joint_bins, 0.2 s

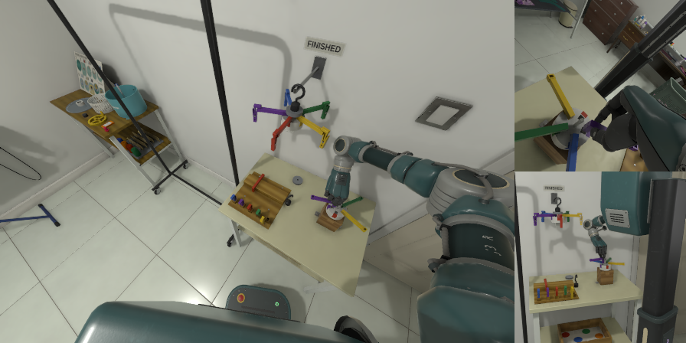R joints 75 38 -104 64 109 -99 -146, 481 -258 171, -6 -5 -100, -99 16 5, 0, tips 15 36 124, 16 57 125, 7 45 63, -11 43 55, -22 42 50. Torso joints 841. Base. Camera 128 5 788, 60 8 -80, 13 -99 0

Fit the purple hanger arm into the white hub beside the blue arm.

128 127 127 130 125 131 132 0 128 128 128 128 128 128 128 128 128 128 128 128 128 128 128 128 128 128 128
